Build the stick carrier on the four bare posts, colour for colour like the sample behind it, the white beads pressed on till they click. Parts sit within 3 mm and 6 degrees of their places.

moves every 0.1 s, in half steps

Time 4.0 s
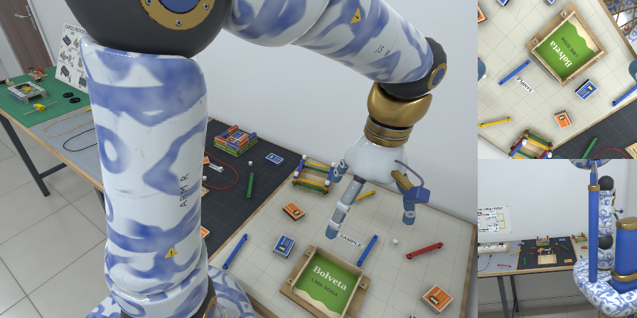C537 R551594339500600500406500533142t500418647i571541647m429541647e484504301

hold
R500494500
R500482500e500482500
R500466500e500464500
R500452500e500454500
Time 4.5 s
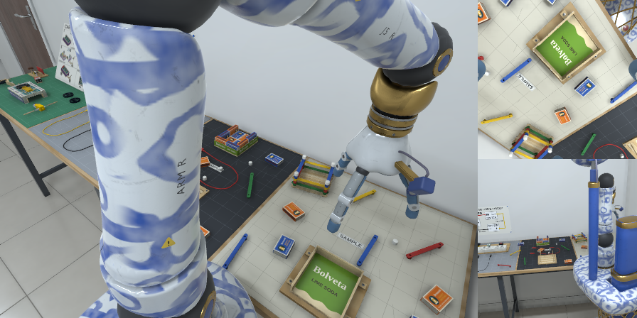C537 R551588339500600500406500533142t500418647i571541647m429541647e484501301

R500444500e499456497
R500450500e499456497
R500458500e500458500
R500460500e500458500
R500462500e501458503
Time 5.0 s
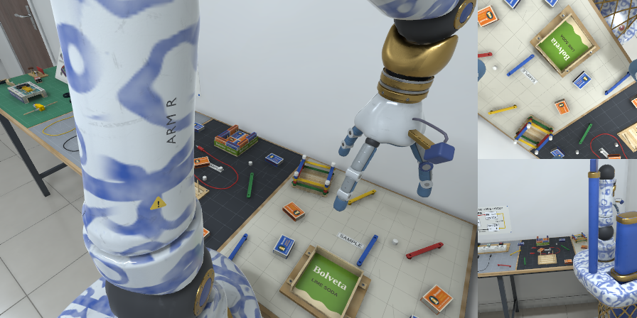C537 R551576339500600500406500533142t500418647i571541647m429541647e483489301

R500472500e502458505
R500486500
hold
hold
hold
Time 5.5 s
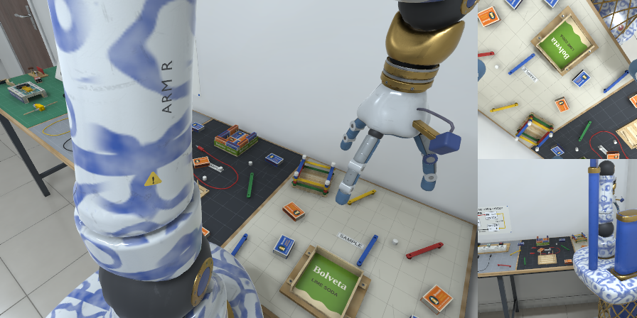C537 R551573339500600500406500533142t500418647i571541647m429541647e484484301

hold
R484516526500498500500t500503500i498499500m502499500
R467532551500496500500t500508500i493496500m507496500
R453544571500496500500t500512500i490494500m510494500
R448550578500496500500t500511500i491495500m509495500
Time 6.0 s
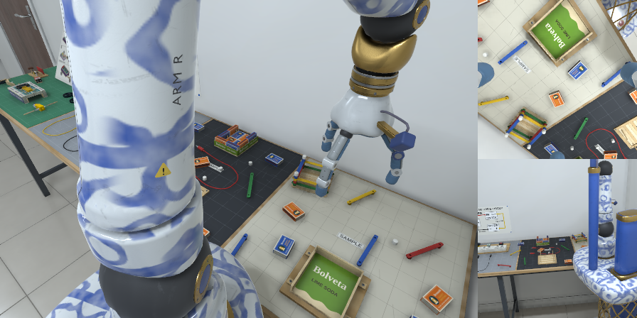C537 R544580350500600500405501531128t500428647i562536647m438536647e484484305

R447554581500494500500t500508500i491495500m509495500
R446554583502494501500t500506500i491495500m509495500
R447552581502494501500t500505500i491495500m509495500
R447552580502494501500t500505500i491495500m509495500
R447552581502496501500t500506500i491495500m509495500
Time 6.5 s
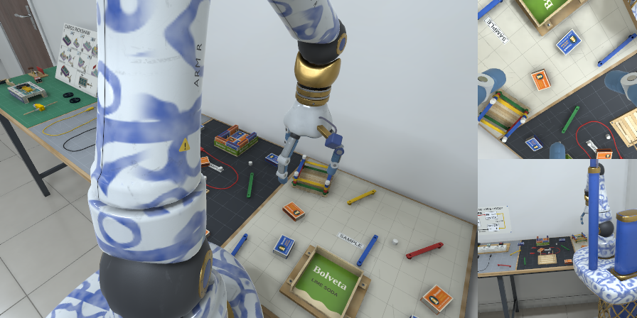C537 R529595372500600499403500525102t500438647i550529647m450529647e484487320

R447552581502496501500t500507500i491494500m509494500e489524569
R446554583502494501500t500508500i490494500m510494500
R446552583503494499500t500508500i490494500m510494500
R447552581502494501500t500508500i490494500m510494500
R448554582502494501500t500508500i489494500m511494500
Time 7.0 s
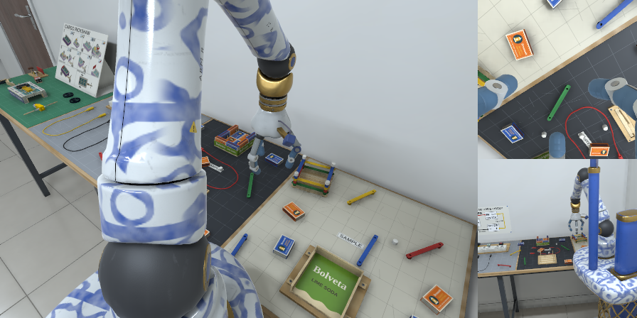C537 R515609394500600499402500520072t500450647i535520647m465520647e481495338

R450560578502494501500t500509500i489494500m511494500
R452566573502494501500t500512499i489494499m511494499
R463580560502494501500t500512499i489494499m511494499
R473590547t500512500i495497500m505497500
R483586529503498499500t500512500i496497500m504497500
